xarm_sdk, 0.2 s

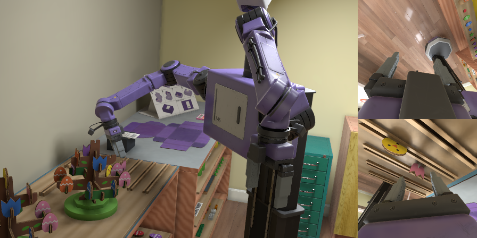R 322 -532 874, -27 23 -93, -5 -97 -22, 66. L 333 483 1149, 0 0 -100, 0 -100 0, 94. Base. Camera 922 1194 1560, -44 -86 -27, -90 44 6
right.set_servo_cartesian([322.3, -531.5, 874.3, -166.5, 16.0, 1.1])
right.set_gripper_position(597)
left.set_servo_cartesian([332.9, 483.3, 1149.3, -180.0, 0.0, 0.0])
left.set_gripper_position(850)
base.move(0.0, 0.0, 0.0)

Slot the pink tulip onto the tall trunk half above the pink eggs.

right.set_servo_cartesian([322.0, -531.0, 876.1, -167.2, 10.9, 10.4])
left.set_servo_cartesian([333.0, 483.2, 1149.3, -180.0, 0.0, 0.0])
